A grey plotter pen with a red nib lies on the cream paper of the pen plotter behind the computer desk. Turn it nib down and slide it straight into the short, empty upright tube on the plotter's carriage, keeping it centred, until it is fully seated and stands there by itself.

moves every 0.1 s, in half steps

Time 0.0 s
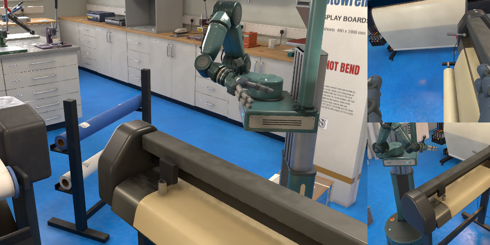C520 R563589547574530439434511425106t500437622i510562623m490562623e542531617

R502500502
R502504502
R500512502e500514500
R501526504e500530502
R503540504e500540502
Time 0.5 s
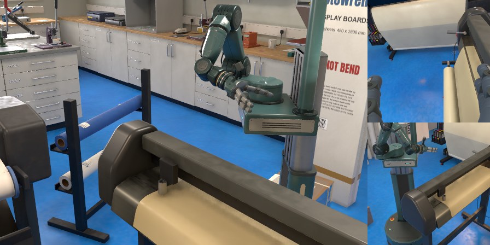C520 R563593547574530439434511425106t500437622i510562623m490562623e542534617

R502550502e499548496
R502548502e497544494
R503544504e497542496
R500546502e500546498
R500538502e500540500
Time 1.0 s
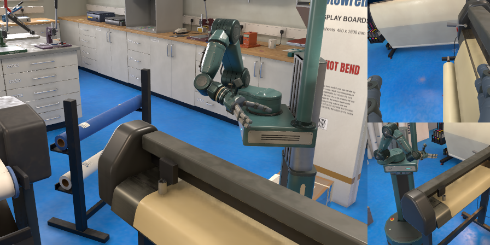C520 R563606547574530439434511425106t500437622i510562623m490562623e542547616

R503534504e500536500
R502536502e500538500
R502540502e500540500
R502540502e500542500
R500542502e500544500
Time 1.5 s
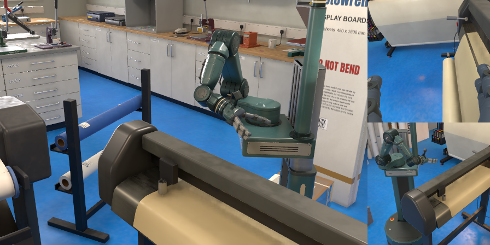C520 R563617547574530439434511425106t500437622i510562623m490562623e542557616

R501540504e500542502
R503530504e505538507
R502514502e505524507
hold
hold
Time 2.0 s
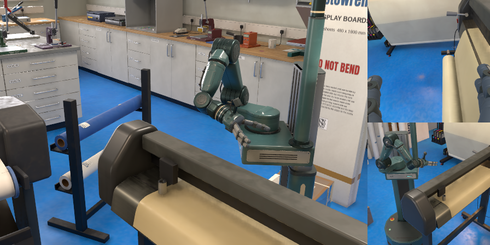C520 R563622547574530439434511425106t500437622i510562623m490562623e542565617

hold
hold
R500500500500498502500t500501500i500499500m500499500
R488498492498492509500t500509500i500491500m500491500
R474496483495484517500t500512500i500488500m500488500
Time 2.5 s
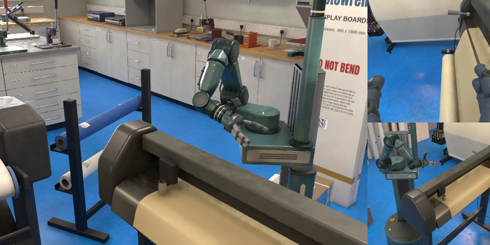C520 R561622546575532442437507423100t500442623i510557624m490557624e542565616

R463494475495474527500t500511499i500489499m500489499
R455496468493466536500t500508499i500490499m500490499
R455498466488460543500t500506500i500489500m500489500
R459502467483456548500t500506500i500488500m500488500
R467506474481454550500t500506500i500488500m500488500
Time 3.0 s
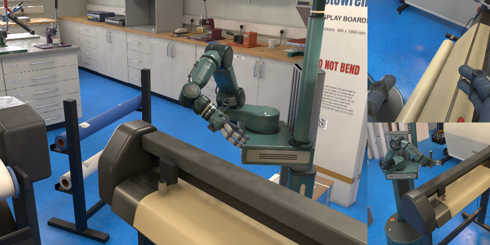C520 R550622537575556464471480407070t500454622i510539623m490539623e535568605

R475510478479452551500t500507500i500488500m500488500
R485516485479450549500t500508500i500488500m500488500
R490520490479450549500t500509500i500488500m500488500
R497524493481450548500t500509500i500495500m500495500
R501526496481450548500t500509500i500495500m500495500
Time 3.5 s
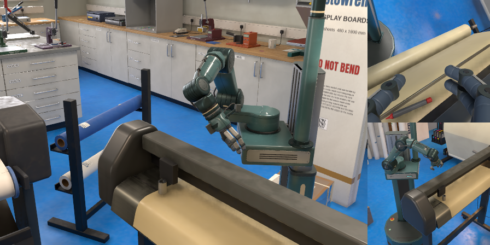C520 R545628534555582483529462412044t500466622i510525623m490525623e536569596

R506528497483448548500t500512500i500496500m500496500
R508528499487446547500t500503499
R508530499491444547500t500512497i500489497m500489497
R508532500492444544500t500503500i500499500m500499500
R511532502494442544500t500511498i500493498m500493498
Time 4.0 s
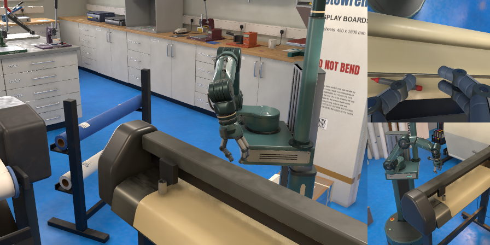C520 R546637533523597493581478445025t500478621i510518622m490518622e543569593

R511532502498442543500t500500501i500504501m500504501
R510532500502440542500
R508532500504440542500
R504530499506440542500
R502528498510440541500
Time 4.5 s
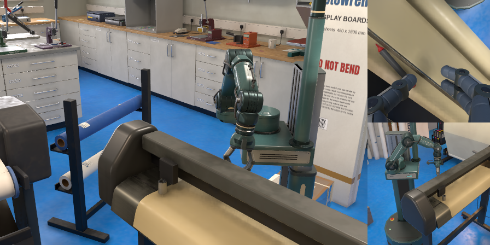C520 R547646533485599499599515498028t500478622i510521623m490521623e551569588

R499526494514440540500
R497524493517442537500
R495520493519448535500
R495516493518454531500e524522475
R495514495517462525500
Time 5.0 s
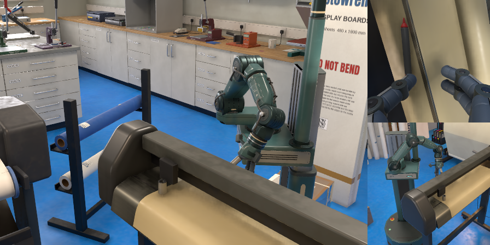C520 R545652530455589500578539548028t500478622i510521623m490521623e558573581

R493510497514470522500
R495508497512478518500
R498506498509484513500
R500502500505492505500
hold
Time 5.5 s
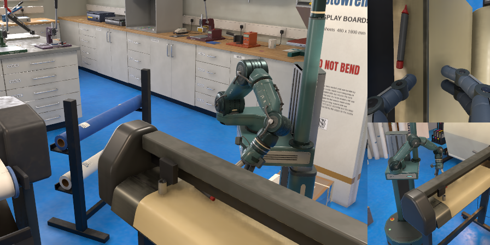C520 R544653529445584499565543563028t500478622i510521623m490521623e561576578

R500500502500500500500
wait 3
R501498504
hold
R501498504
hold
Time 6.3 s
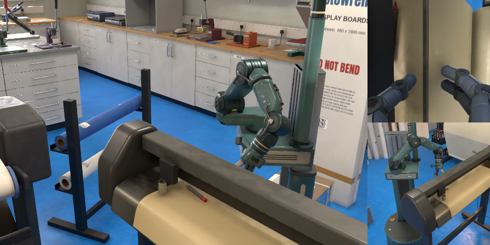C520 R544653529445584499565543563028t500478622i510521623m490521623e561576578

hold
R503480507493510497500
R508460511485522495500
R508442511478534492500
R505430507476542490500
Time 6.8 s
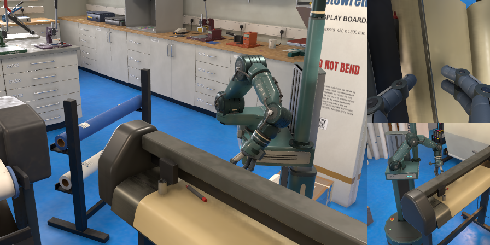C520 R545646530448586499574546549028t500478622i510521623m490521623e560572582

R496420499473548487500
R486414490471554485500
R473416477470558483500
R461422467470560481500
R447434457470562481500
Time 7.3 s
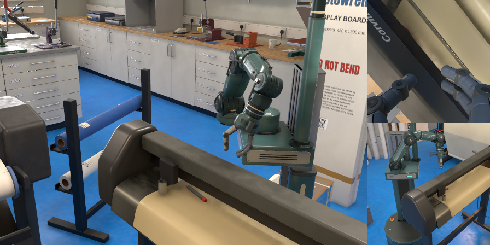C520 R540624526461592498592539493028t500478622i510521623m490521623e554568584

R436446451472564483500
R427462449474564483500
R423478448474566483500
R421498448474566483500
R421518448473566485500
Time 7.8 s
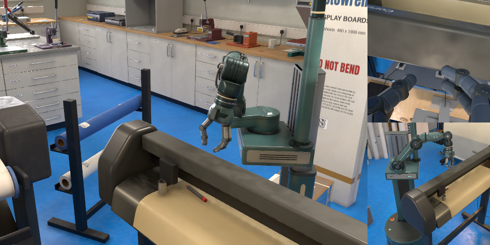C520 R521616511476597495574515434028t500478622i510521623m490521623e544573571

R425536449473566485500e456546449
R430550454474566483500e455550456
R440564463478566482500e458550461
R450572471484566479500
R461574479488566478500
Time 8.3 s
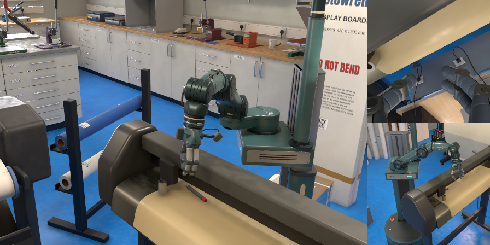C520 R503631499487598487521490403028t500478622i510521623m490521623e532586560

R475572484494566477500
R491564494499566476500
R500558500504564477500
R507548505508558480500
R512540508509552484500
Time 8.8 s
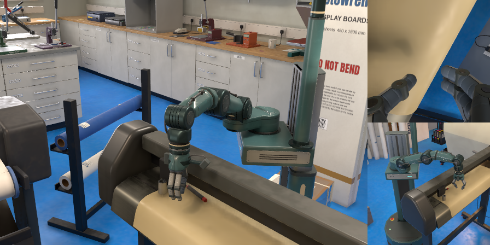C520 R500648497502600491460493409028t500478622i510521623m490521623e527595553

R513534506508548488500
R511528504506544491500
R512520508506536491500
R513514514507528493500
R510512512505524495500
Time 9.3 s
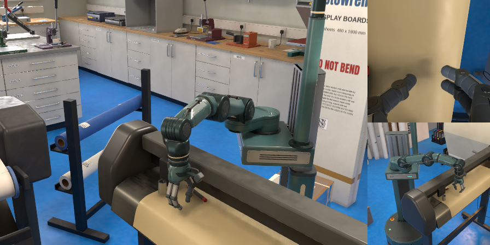C520 R502655498509600497429504429028t500478622i510521623m490521623e527598551

R507508507504518497500
R505504503502510500500
R505502503500504500500
hold
hold
